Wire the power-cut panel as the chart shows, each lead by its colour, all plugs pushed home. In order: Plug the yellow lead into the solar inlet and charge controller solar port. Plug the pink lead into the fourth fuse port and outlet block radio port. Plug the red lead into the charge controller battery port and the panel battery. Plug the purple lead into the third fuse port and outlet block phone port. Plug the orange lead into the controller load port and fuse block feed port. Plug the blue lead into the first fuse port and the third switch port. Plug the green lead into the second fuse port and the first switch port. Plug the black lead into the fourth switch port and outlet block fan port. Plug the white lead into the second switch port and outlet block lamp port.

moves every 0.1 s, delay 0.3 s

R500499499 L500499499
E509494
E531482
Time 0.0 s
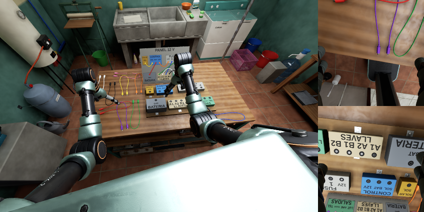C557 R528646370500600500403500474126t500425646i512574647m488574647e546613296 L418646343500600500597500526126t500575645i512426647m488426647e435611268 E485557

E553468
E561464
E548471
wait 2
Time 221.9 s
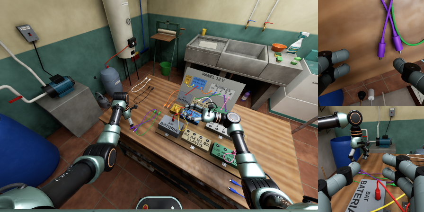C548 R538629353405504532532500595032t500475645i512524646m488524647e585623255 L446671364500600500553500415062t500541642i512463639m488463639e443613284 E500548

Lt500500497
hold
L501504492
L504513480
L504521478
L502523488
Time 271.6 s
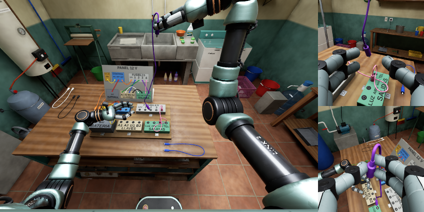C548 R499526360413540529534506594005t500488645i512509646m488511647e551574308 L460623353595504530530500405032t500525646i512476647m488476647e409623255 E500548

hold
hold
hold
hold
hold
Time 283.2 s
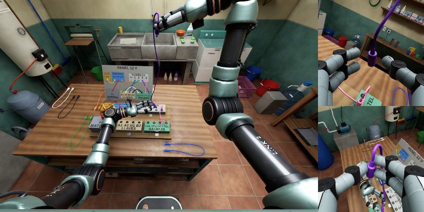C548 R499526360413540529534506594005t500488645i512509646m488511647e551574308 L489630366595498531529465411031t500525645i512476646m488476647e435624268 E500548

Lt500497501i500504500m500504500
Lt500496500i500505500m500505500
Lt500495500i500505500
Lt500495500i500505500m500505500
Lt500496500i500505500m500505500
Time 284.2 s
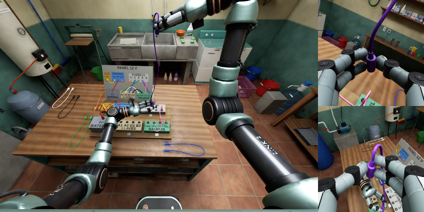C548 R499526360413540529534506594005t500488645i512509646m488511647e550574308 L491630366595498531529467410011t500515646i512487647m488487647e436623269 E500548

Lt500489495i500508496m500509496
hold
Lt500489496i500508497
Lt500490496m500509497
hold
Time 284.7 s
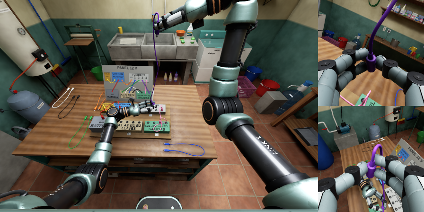C548 R499526360413540529534506594005t500488645i512509646m488511647e550574308 L491630366595498531529467410008t500513645i512489646m488488647e436623269 E500548

Lt500491496i500507498m500508497
Lt500496499i500503499m500504499
Lt500501500i500499500m500499500
Lt500502500i500498500m500498500
Lt500503500i500497500m500497500
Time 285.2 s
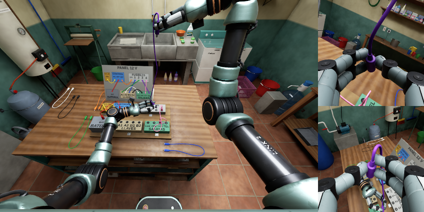C548 R499526360413540529534506594005t500488645i512509646m488511647e550574308 L491630366595498531529467410007t500513645i512489646m488488647e436623269 E500548

Lt500504500i500496500m500496500
Lt500509500i500490500m500490500
Li500490500
Lt500506500
Lt500503500
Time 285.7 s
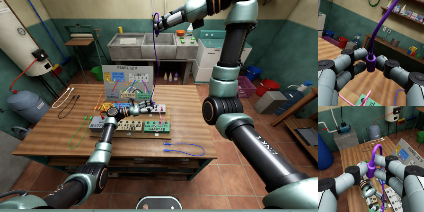C548 R499526360413540529534506594005t500488645i512509646m488511647e550574308 L491630366595498531529467410015t500517646i512485646m488484647e436623269 E500548

hold
hold
hold
hold
hold
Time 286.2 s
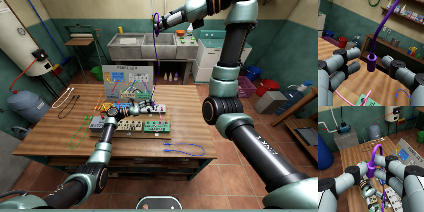C548 R499526360413540529534506594005t500488645i512509646m488511647e550574308 L491630366595498531529467410031t500525646i512477647m488476647e436623269 E500548

L493498497
L484498494
L485499494
L493499496
hold
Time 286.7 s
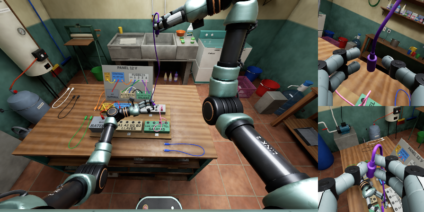C548 R499526360413540529534506594005t500488645i512509646m488511647e550574308 L488630366595498531529467410032t500525646i512476647m488476647e433624268 E500548

hold
hold
hold
hold
hold
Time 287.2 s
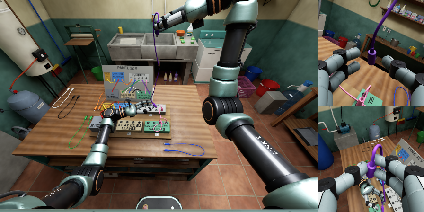C548 R499526360413540529534506594005t500488645i512509646m488511647e550574308 L486630365595498531529467410032t500525646i512476647m488476647e432624267 E500548

hold
hold
hold
hold
hold
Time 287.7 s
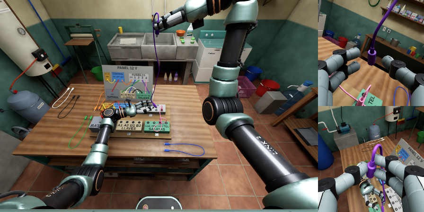C548 R499526360413540529534506594005t500488645i512509646m488511647e550574308 L486630365595498531529467410032t500525646i512476647m488476647e432624267 E500548

L509498502t500498499i500501499m500502499
L516498504t500494498i500504499m500505498
L514498503t500495500i500504500m500506500
hold
Lt500498501i500503501m500503501
Lt500496500i500504500m500505500
L499499499t500496500i500504500m500505500
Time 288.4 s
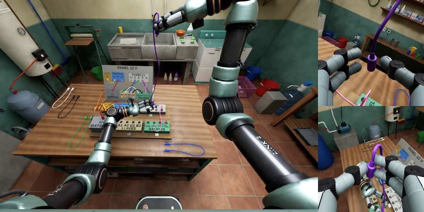C548 R499526360413540529534506594005t500488645i512509646m488511647e550574308 L490630366595498531529467410024t500521644i512479646m488480646e436623269 E500548

Lt500496500i500505500m500505500
Lt500496500i500504500m500505500
Lt500496500i500505500m500505500
Lt500496500i500505500m500506500
Lt500501500i500505500m500500499
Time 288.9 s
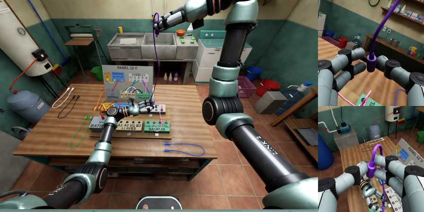C548 R499526360413540529534506594005t500488645i512509646m488511647e551574308 L490630367595498531529467410014t500516645i512484646m488486647e436623269 E500548

Lt500497499i500501499m500503498
Lt500493497i500503498m500506497
Lt500489495i500504497m500508497
Lt500492496i500504498m500506498
Lt500492497
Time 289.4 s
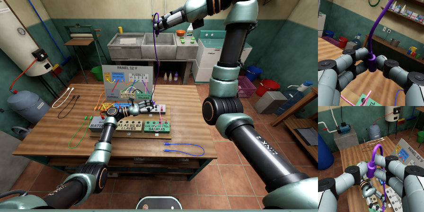C548 R499526360413540529534506594005t500488645i512509646m488511647e550574308 L490630367595498531529467410010t500515646i512488647m488488647e436623269 E500548

Li500505499m500507498
hold
hold
Li500505498
Lt500492497
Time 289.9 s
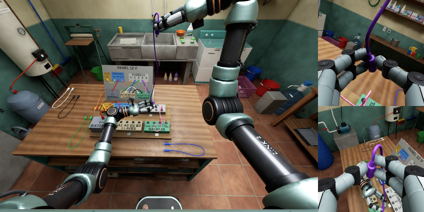C548 R499526360413540529534506594005t500488645i512509646m488511647e550574308 L490630367595498531529467410008t500513645i512488646m488489647e436623269 E500548

hold
Li500505498m500508497
Lt500491497
Lt500491496i500506498
hold
hold
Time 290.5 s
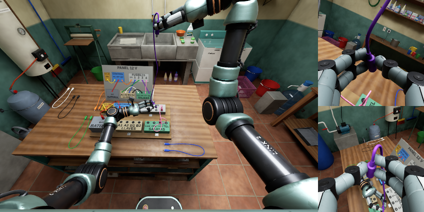C548 R499526360413540529534506594005t500488645i512509646m488511647e550574308 L490630367595498531529467410008t500513645i512488646m488489647e436623269 E500548

Lt500491496
Lt500490496
Li500507497m500509496
hold
hold
hold
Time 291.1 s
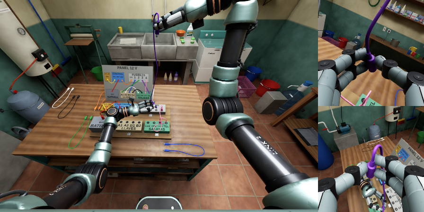C548 R499526360413540529534506594005t500488645i512509646m488511647e550574308 L490630367595498531529467410007t500513645i512488646m488489647e436623269 E500548

hold
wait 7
R506513503 L496493502
R512529507 L493486506501499502500t500485493i500510496m500512495
R516544511 L495480510504499507500t500482492i500512495m500514494
R518554512501501501500 L499476512506499512500t500482491m500515494
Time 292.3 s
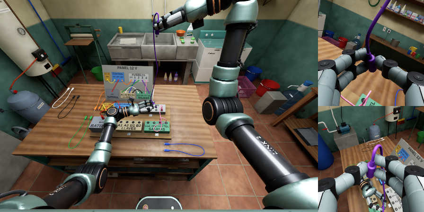C548 R500528360413540529534506594005t500488645i512509646m488511647e551575308 L490629367595498531529466410007t500513645i512488646m488489647e435623269 E500548

R516560511502501501500 L504477511507498515500i500513495
R514559508503501500500 L508481508508497515500
R511561506504502500500 L508482507509496515500
R507560504504503499500 L506484507509494515500
R505562503505504498500 L504483507509493514500
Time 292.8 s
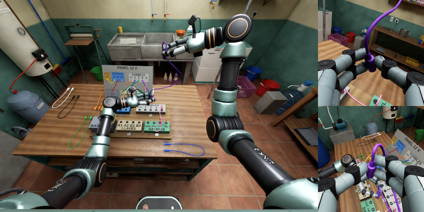C548 R507553366413539530535505594005t500488645i512509646m488511647e557591301 L489620372593512534536480409006t500512645i512489646m488489647e435621272 E500548

R503562501506504497500 L502482507509492513500
R501563499506504497500 L500480507509491513500
R500559498506505496500 L498480507509490512500
R500546497505504496500 L497483505508492509500
R499533496504503497500 L497488503506494506500
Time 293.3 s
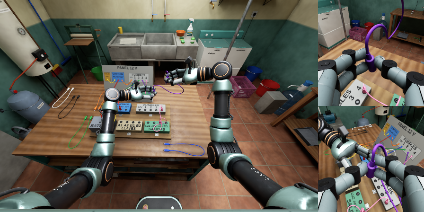C548 R510590369417538540541494591005t500488645i512509646m488511647e559615281 L491611378581530550550509414006t500512645i512489646m488489647e443621274 E500548

R499516498502502498500 L498494501
hold
hold
L500499499
hold
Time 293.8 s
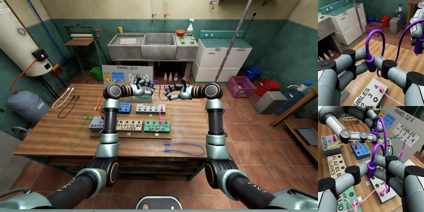C548 R511606368421540546545487588005t500488645i512509646m488511647e556621272 L490606380573532560556521420006t500512645i512489646m488489647e446621273 E500548

hold
hold
R499498499
hold
hold
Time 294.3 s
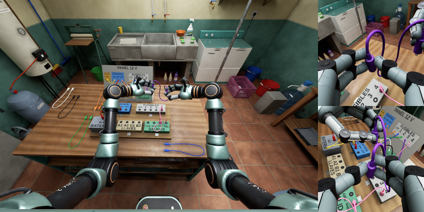C548 R511606368421540546545487588005t500488645i512509646m488511647e556621272 L490606380573532560556521420006t500512645i512489646m488489647e446621273 E500548

hold
B504500499
B513500497
B523499494
R500502504 B526499494
B518499496
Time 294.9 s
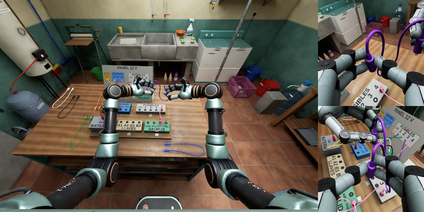C548 R510605369421540546545487588005t500488645i512509646m488511647e556621272 L490605381573532560556521420006t500512645i512489646m488489647e446621274 E500548

hold
hold
hold
R500496494501500500500
hold
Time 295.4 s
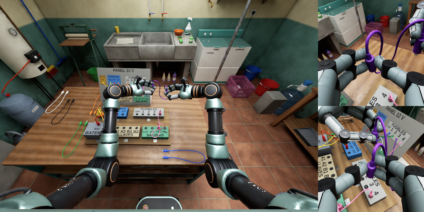C548 R510606367421540546545488588005t500488645i512509646m488511647e556621268 L490607379573533559556521420006t500512645i512489646m488489647e446620269 E500548

R500503507
hold
hold
hold
hold
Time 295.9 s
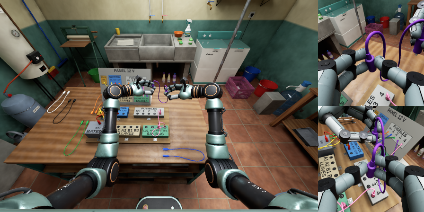C548 R510606369421540546545487588005t500488645i512509646m488511647e556621272 L490606381573533560556521420006t500512645i512489646m488489647e446620273 E500548

hold
hold
hold
hold
hold
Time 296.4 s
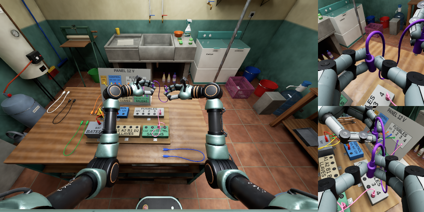C548 R510605369421539546545487588005t500488645i512509646m488511647e556621272 L490605380573532560556521420006t500512645i512489646m488489647e446621274 E500548

hold
hold
hold
hold
hold
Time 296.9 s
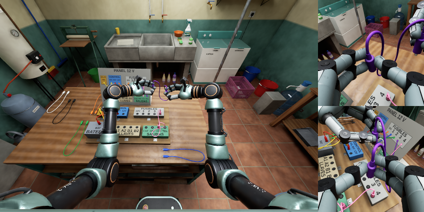C548 R510605368421539546545487588005t500488645i512509646m488511647e556621272 L490606380573532560556521420006t500512645i512489646m488489647e446621273 E500548

R500507500 L500512500
R500516500 L501527500500501500500
R500525500 L501542500
R500529500 L501547500501501500500
R500533499 L500553499
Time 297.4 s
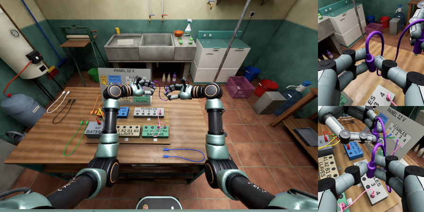C548 R510606369421540546545487588005t500488645i512509646m488511647e556622271 L490607381573532560556521420006t500512645i512489646m488489647e446621273 E500548

R500532498501500501500 L499552498
R500532497 L498553497
R501530497 L498550496500499500500
R501524497 L498540496
R501516497500501499500 L499527496
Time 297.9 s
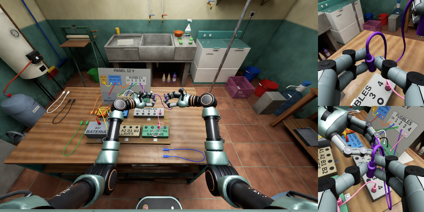C548 R510623369420539546545487588005t500488645i512509646m488511647e556624266 L490633381574532559554521419006t500512645i512489646m488489647e445624267 E500548

R501507497 L499512498
R500502498 L500503498500499501500
R500499499 L500499499
hold
hold
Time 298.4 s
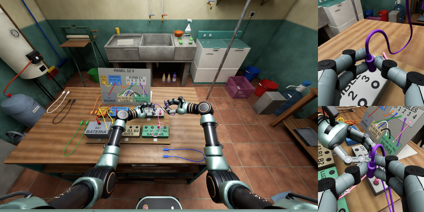C548 R511634368421539547545487588005t500488645i512509646m488511647e557626262 L489652380574532559555521419006t500512645i512489646m488489647e444625266 E500548

hold
R500499500 L500498500
hold
hold
hold
L500504499499501501500
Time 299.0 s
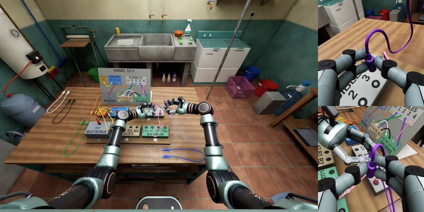C548 R511634368421539547545486588005t500488645i512509646m488511647e557626262 L489652380573533560556522420006t500512645i512489646m488489647e444625266 E500548

L500510499499501502500
L500516500499500503500
L500519499499500503500
L500516499499501502500
L500511499
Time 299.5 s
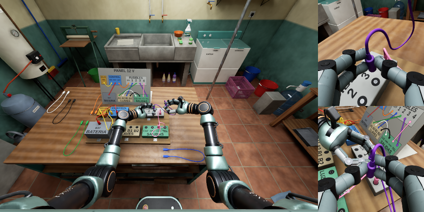C548 R511634368421539547546486588005t500488645i512509646m488511647e557626262 L489657380573535559555522419006t500512645i512489646m488489647e444624267 E500548

L500505499500500501500
hold
hold
hold
L500501499
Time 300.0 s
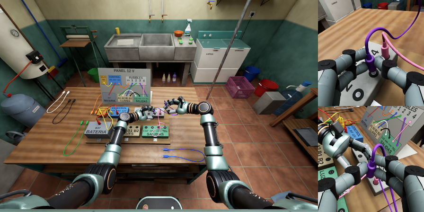C548 R511634368421539547546486588005t500488645i512509646m488511647e557626262 L489662380572538558553523419006t500512645i512489646m488489647e444623268 E500548

L500503499500499500500
L500504499
L500505498
L500505499
L500506498
L500507498
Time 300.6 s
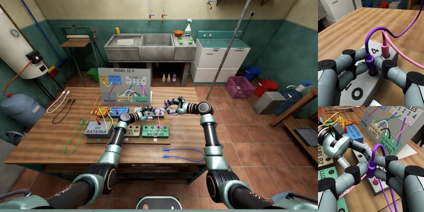C548 R511634368421539547545486588005t500488645i512509646m488511647e557626262 L489664380572538558554523419006t500512645i512489646m488489647e444623268 E500548

L500509497
L499510497
L499511497
L500513497
L500512497
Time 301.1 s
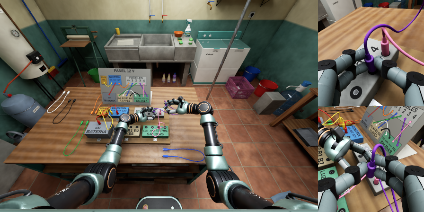C548 R511634369421539547545486588005t500488645i512509646m488511647e557626263 L490665381572537559554523419006t500512644i512489646m488489647e444623270 E500548

hold
L499509496498500501500
hold
hold
Li500514494m500516493
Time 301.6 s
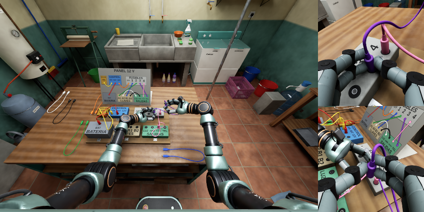C548 R511634369421539547545486588005t500488645i512509646m488511647e557626263 L490667382572536559554523419006t500511644i512488646m488489647e444623271 E500548

R499503500 L500504498499500500500t500486494i500511495m500513494
R499507500 L500499498t500496498i500503498m500504497
R499511500 L500499499500500500500t500507501i500494500m500494500
R500512499 L500499499t500509501i500492500m500492500
R500513496 Lt500510501i500491500m500491500
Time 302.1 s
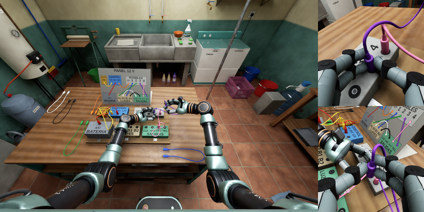C548 R511635369421539547545486588005t500488645i512509646m488511647e557626263 L490666381572537559554523419006t500511644i512488646m488489647e444623271 E500548

R500513495 L498497497m500494500
R500513493 L488491491t500502500i500498500m500498500
R499512492 L478482484
R499511491 L473466479500500499500
R499510490 L474452478
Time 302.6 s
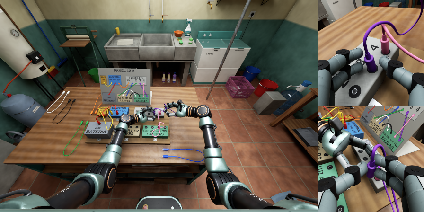C548 R511642368421539547545486588005t500488645i512509646m488511647e557627260 L489666380572537559555523419025t500522645i512479646m488480646e443624267 E500548

R500510489 L471450482498498500500
R500508488 L466455485496495501500t500504500i500496500m500496500
R500507487 L457465482494492501500
R500506486 L449474476492489500500t500503500
R500504485 L448479470491488500500
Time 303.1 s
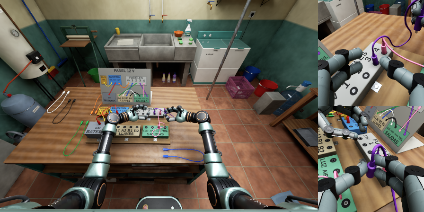C548 R511648364421539547545486588005t500488645i512509646m488511647e557628256 L476648372571537560556522420025t500521645i512480646m488480646e435628257 E500548

R500503485 L452477464490488500500
R500502485 L465476457489490499500
R500501486 L476476453489492499500
R501500488499500501500 L489480458490494499500
R501499491 L498486468492497499500
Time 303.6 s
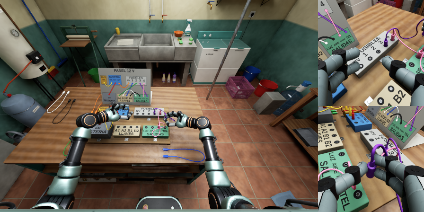C548 R511651356421539547546486588005t500488645i512509646m488511647e557631248 L448632356557549566571510431032t500525645i512476646m488476647e402623239 E500548

R501499495500500500500 L502493482495499499500
hold
L501499499
hold
R501500499
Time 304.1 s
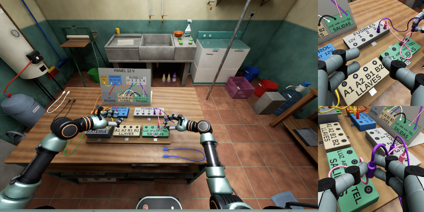C548 R510652352421539547546487588005t500488645i512509646m488511647e557631245 L444625340553558562576500436032t500525645i512476646m488476647e385612232 E500548

R501504498500500499500
R501510498500501498500
R501516498499501498500
R501519499499500498500
R501517499500500498500
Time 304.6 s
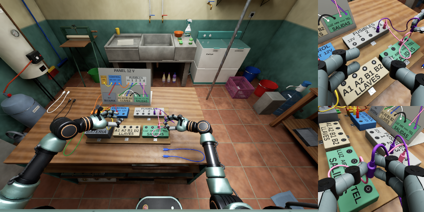C548 R511653352421540547546487588005t500488645i512509646m488511647e556631244 L444625340553558562576500435032t500525645i512476646m488476647e385612232 E500548

R501512499
R501506499
hold
hold
hold
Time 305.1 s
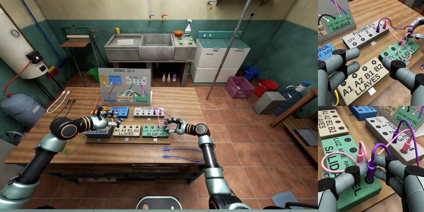C548 R511661351423543547546486588005t500488645i512509646m488511647e556631244 L444625340553558562576500435032t500525645i512476646m488476647e385612232 E500548

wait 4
R501500499
R501502499
R501504498
R501505498499499500500
R501506498
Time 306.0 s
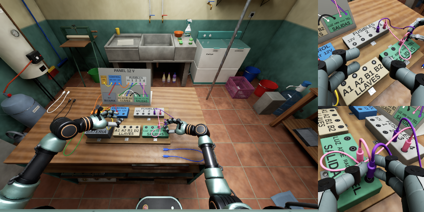C548 R511662352423543547546486588005t500488645i512509646m488511647e556631245 L444625340553558562576500435032t500525645i512476646m488476647e385612232 E500548

R500506498
R500507498
R500508498
R500510498
R500512498499500499500
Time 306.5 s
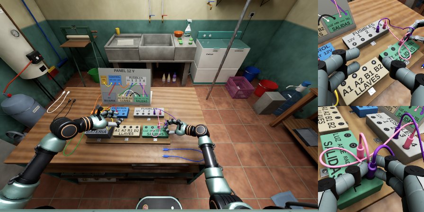C548 R511664352422543546545486588004t500489644i512508646m488511647e556631245 L444625340553558562576500435032t500525645i512476646m488476647e385612232 E500548

R500514498
R500515497
R500500501500500500500
R500500500499500499500
hold
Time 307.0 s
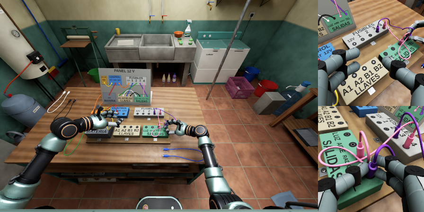C548 R511665353422542547545485588004t500489644i512509646m488512647e556631247 L444625340553558562576500435032t500525645i512476646m488476647e385612233 E500548

hold
hold
hold
R500501498499500500500
R500502498
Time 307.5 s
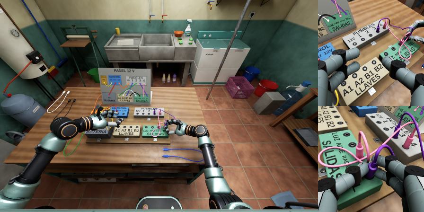C548 R511665352423542547545485588004t500489644i512509646m488512647e556631245 L444625340553558562576500435032t500525645i512476646m488476647e385612232 E500548

hold
hold
R497501499497499493500
R496500500495498487500
R497501500496499490500
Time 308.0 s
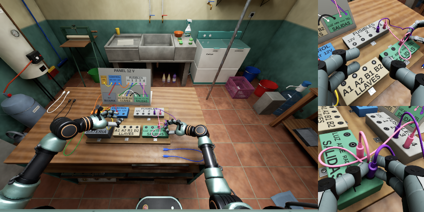C548 R511665352423543547545486588004t500489644i512509646m488512647e556631245 L444625340553558562576500435032t500525645i512476646m488476647e385612232 E500548

hold
R499502499
hold
hold
R500504498
